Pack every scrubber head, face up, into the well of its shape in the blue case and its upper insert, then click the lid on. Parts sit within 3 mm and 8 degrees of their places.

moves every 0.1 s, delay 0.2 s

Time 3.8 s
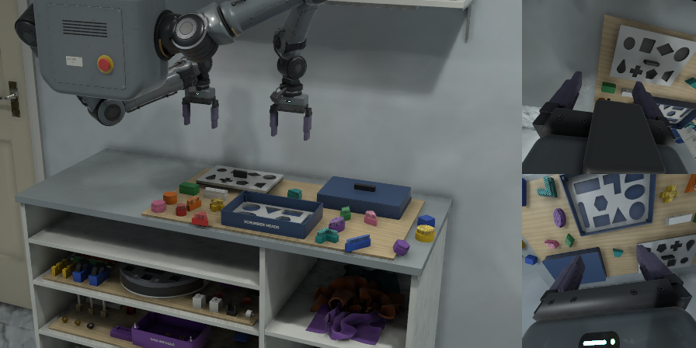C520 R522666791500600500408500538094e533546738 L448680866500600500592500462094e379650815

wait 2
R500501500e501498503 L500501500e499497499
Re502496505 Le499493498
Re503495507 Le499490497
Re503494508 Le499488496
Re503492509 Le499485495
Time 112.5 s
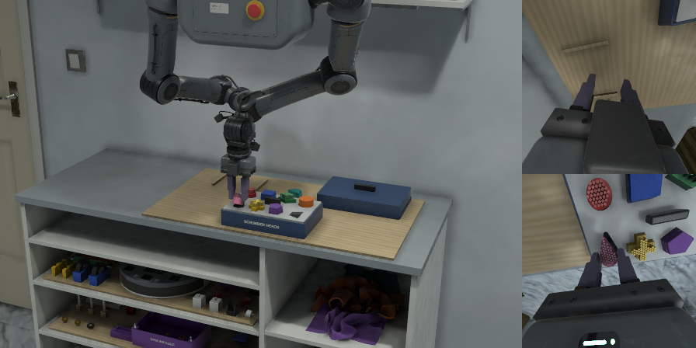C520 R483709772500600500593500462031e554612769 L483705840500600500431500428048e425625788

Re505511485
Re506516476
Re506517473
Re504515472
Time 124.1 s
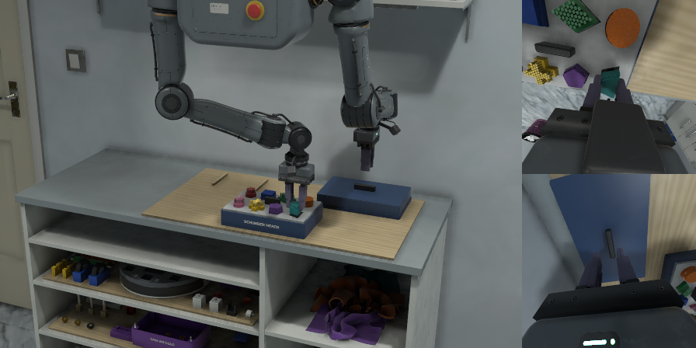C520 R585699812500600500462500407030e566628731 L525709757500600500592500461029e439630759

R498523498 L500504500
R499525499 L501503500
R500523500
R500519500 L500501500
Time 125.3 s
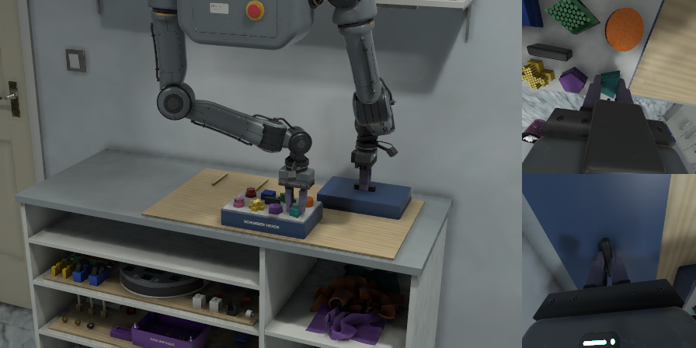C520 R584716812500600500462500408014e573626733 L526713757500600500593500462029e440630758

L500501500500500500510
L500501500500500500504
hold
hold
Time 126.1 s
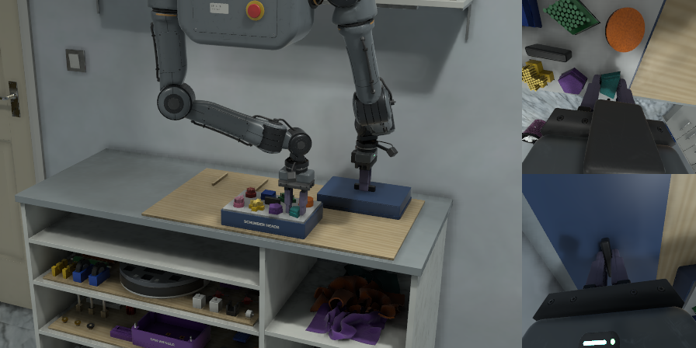C520 R584716812500600500462500407014e573626732 L525714757500600500593500462033e440630758

R500475501 L498476501500500500514
R499460501 L488462506
R496450499 L476453511
R487454494 L460461517
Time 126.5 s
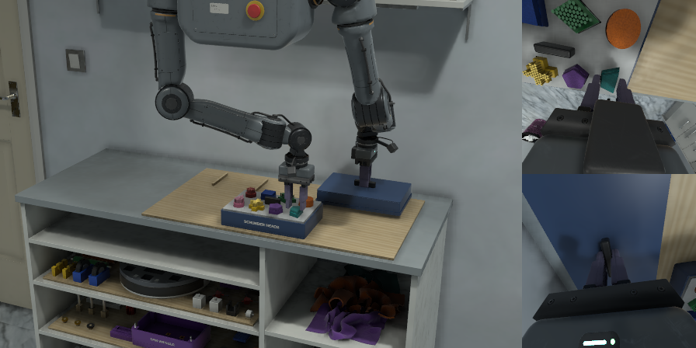C520 R584711812500600500462500407014e572626731 L525708757501600500593499462033e438630759

R476466488 L449477521
R465482482 L442490523
R459494479 L441497524
R457499478 L442500525
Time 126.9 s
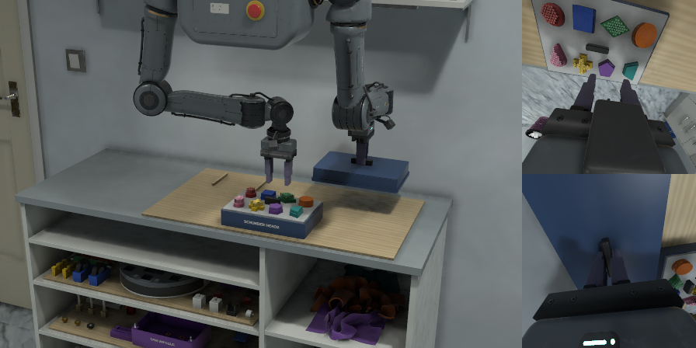C520 R578692809500600500462500407014e557629727 L509692764501600500593499462047e420628765

R456500478 L443501525
R456500479 L444501524
R458500479 L445501524
R459500480 L447501524
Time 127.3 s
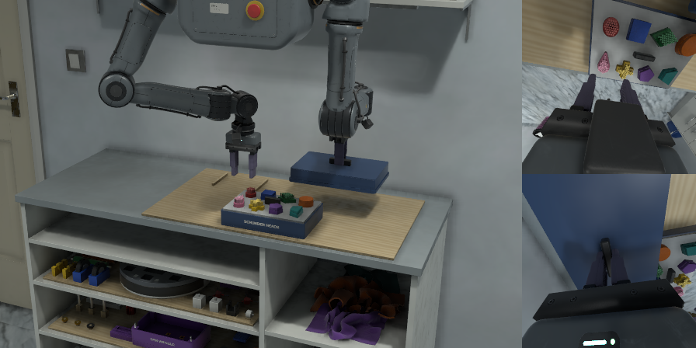C520 R559691799501600500462500408014e549630716 L484691774501600500593499462047e398619754

R460499480 L447501524
R460499480 L449501523
R458499479 L451501520
R457500479 L463501514
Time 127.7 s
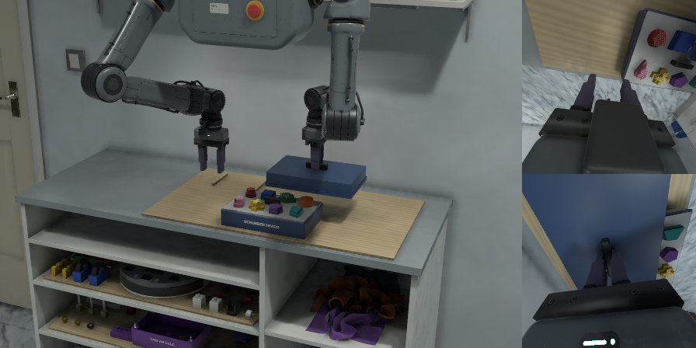C520 R541691790501600500462500408014e550629706 L460691785501600499592499462047e400608723

R456500479 L477501509
R459499481 L488500506
R463499483
R473507487
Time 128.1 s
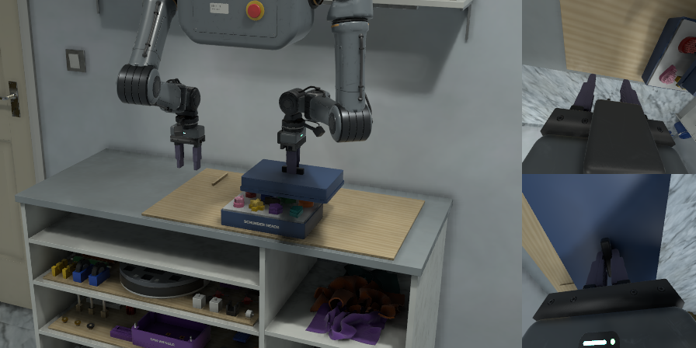C520 R519691779501600500462500408014e557628702 L443691791501600500593499462047e425607708

R484517493
R494521497
R499520499
R501515500
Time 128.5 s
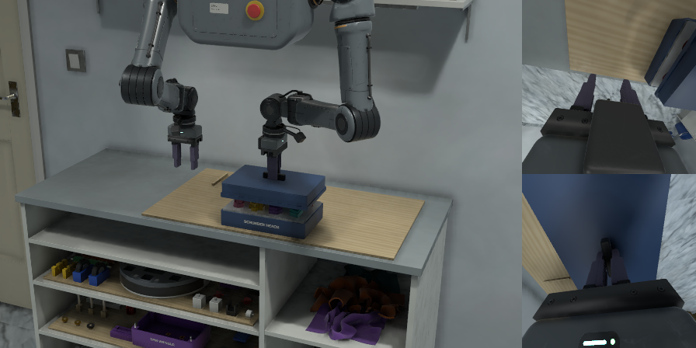C520 R509695774501600500462500408014e561628706 L442691791500600500593500462047e425607708

R501509501
R499504501
R500501500
hold
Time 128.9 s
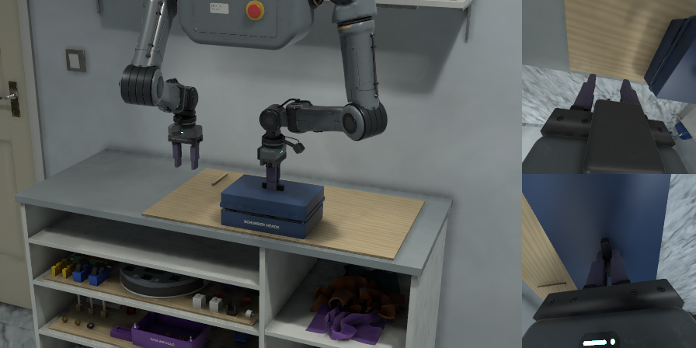C520 R509702774500600500462500407014e565628710 L442691791500600500593500462047e425607708

hold
hold
hold
hold
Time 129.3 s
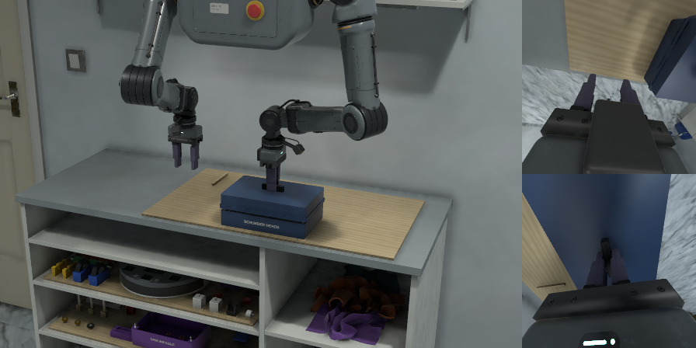C520 R509702774500600500462500407014e565628710 L442691791500600500593500462047e425607708

R500502500
R500504500501500499500
R500503500
R500502500500500500500
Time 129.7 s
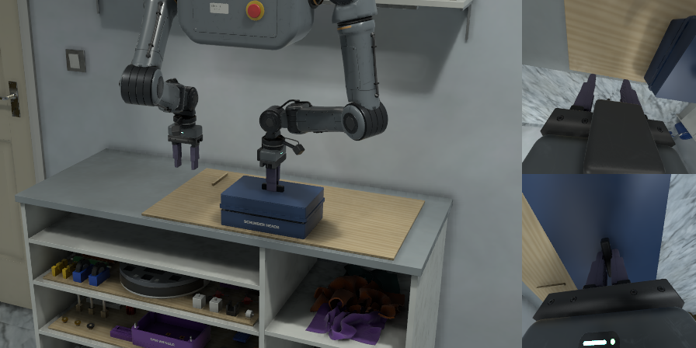C520 R509703774500600500462500407014e565628710 L442691791500600500593500462047e425607708

R500502500
R500502501
R500502501
R500501500
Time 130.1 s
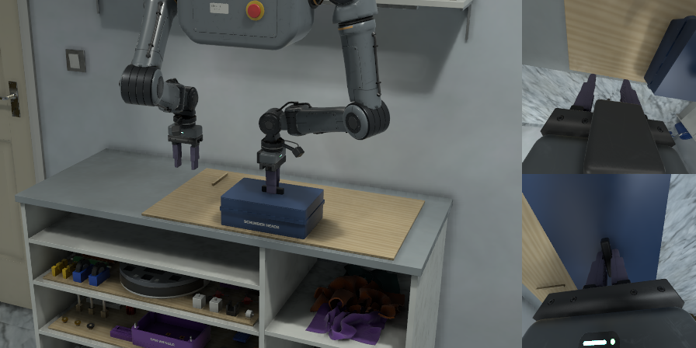C520 R509704774501600500462501408014e567628712 L442691791500600500593500462047e425607708

R500501500
R500502500
R500502500
hold
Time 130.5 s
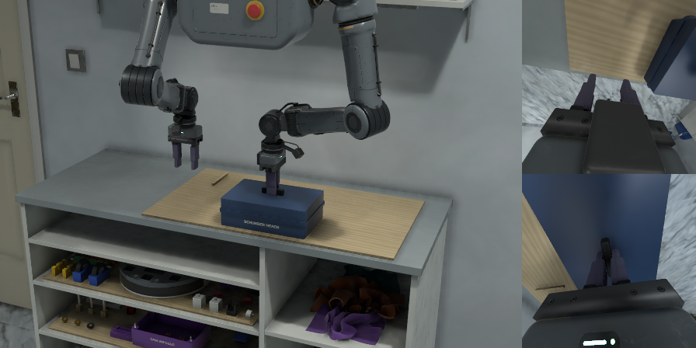C520 R509705774501600500462501408014e567628712 L442691791500600500593500462047e425607708

hold
R501503500
R501505500
R501507500
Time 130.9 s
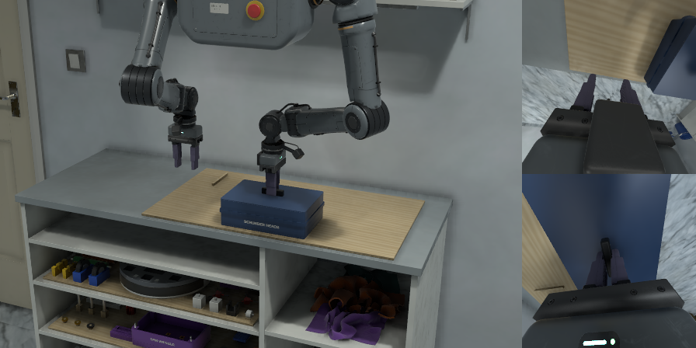C520 R509706774501600500462500408014e567628712 L442691791500600500593500462047e425607708

R500508500
hold
hold
R500505500
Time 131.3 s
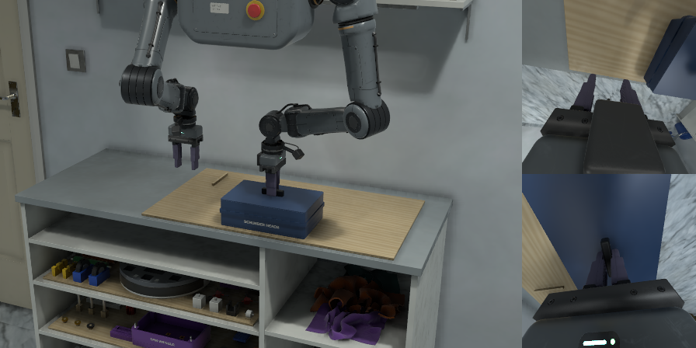C520 R509706774501600500462500408014e567628713 L443691791500600500593500462047e425607708

R501502500
R500500500
R500497500
hold
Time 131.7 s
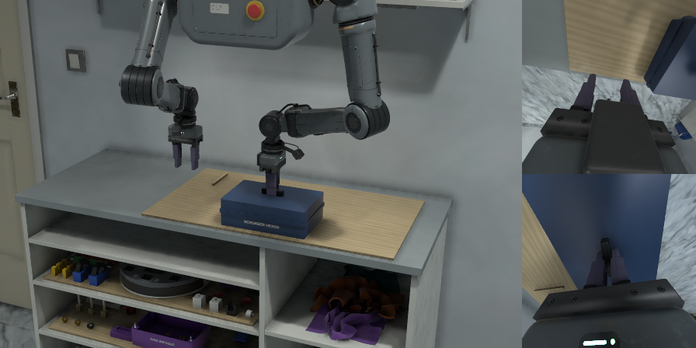C520 R509706774501600500462500408014e567628713 L442691791500600500593500462047e425607708

hold
hold
R500498500500500500510
hold
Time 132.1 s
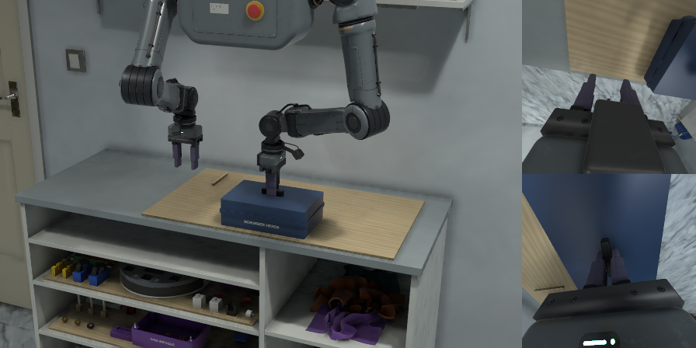C520 R509706774501600500462500408014e567628713 L442691791500600500593500462047e425607708

hold
hold
hold
hold
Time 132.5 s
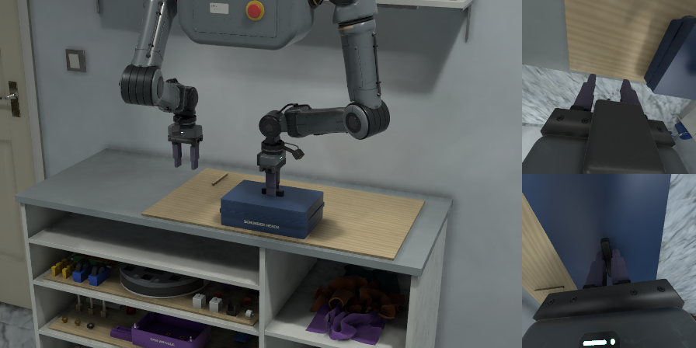C520 R509705774501600500462500408024e567628712 L442691791500600500593500462047e425607708

R501495500500500500523
R500484500
R499471500
R499458500
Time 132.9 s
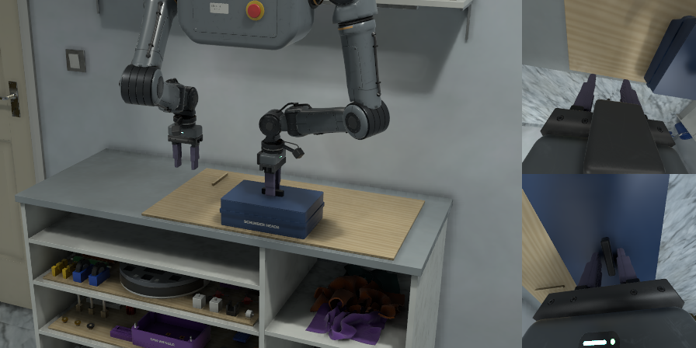C520 R509703774501600500462500408045e565628710 L443691791500600500593500462047e425607708

R500457500
R501466499500500499500
R501479500
L500500500
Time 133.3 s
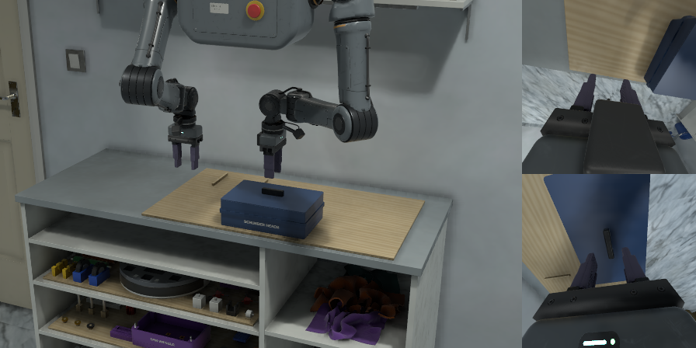C520 R509688774500600500462500408047e557628702 L442691791500600500593500462047e425607708

R500499500
hold
hold
hold
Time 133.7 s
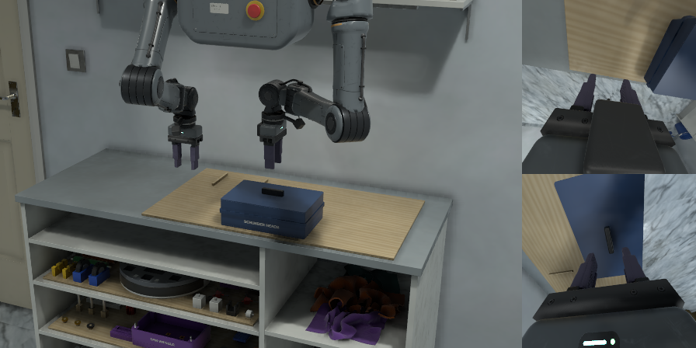C520 R509683774501600500462501407047e553628700 L442691791500600500593500462047e425607708

hold
hold
hold
hold
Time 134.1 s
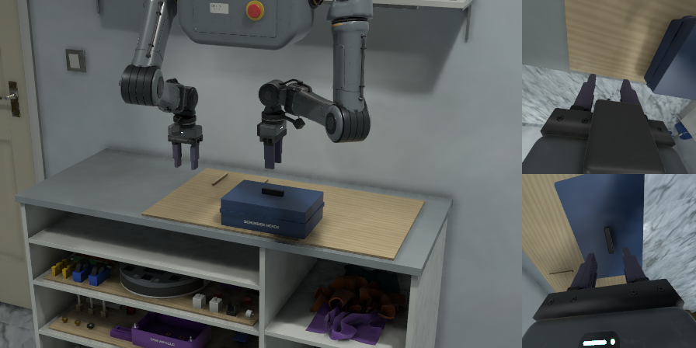C520 R509683774501600500462501408047e553628700 L442691791500600500593500462047e425607708

hold
hold
hold
hold
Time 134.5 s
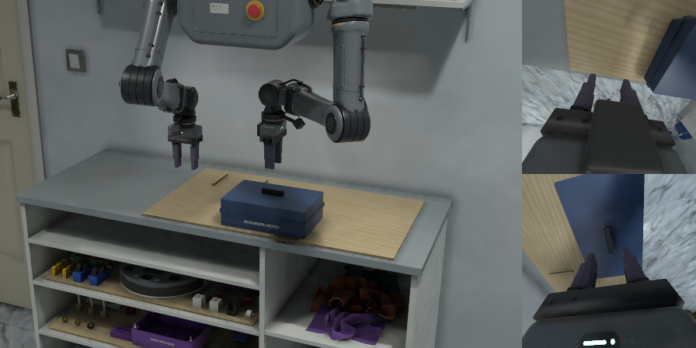C520 R509683774501600500462501408047e553628700 L442691791500600500593500462047e425607708

hold
hold
hold
hold
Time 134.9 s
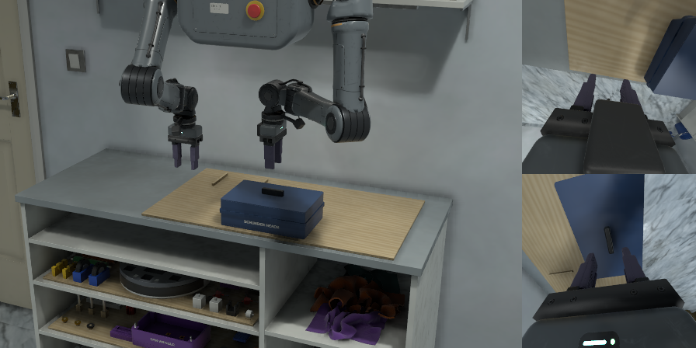C520 R509683774501600500462501408047e553628700 L442691791500600500593500462047e425607708

done
